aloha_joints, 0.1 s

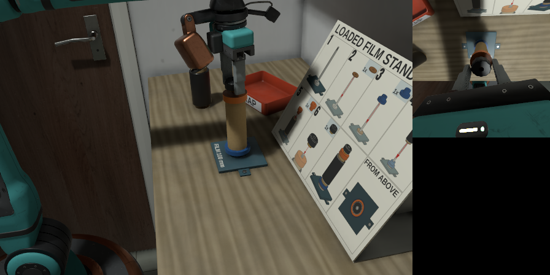R joints 6 -8 99 0 88 165, 576 -56 1043, 1 0 -100, 16 -99 0, 48. Camera 384 -800 1391, 14 84 -53, 97 -21 -8
[0.107, -0.133, 1.726, -0.003, 1.539, 2.874, 0.43]

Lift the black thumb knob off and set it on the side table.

[0.108, -0.131, 1.723, 0.002, 1.547, 2.881, 0.20]
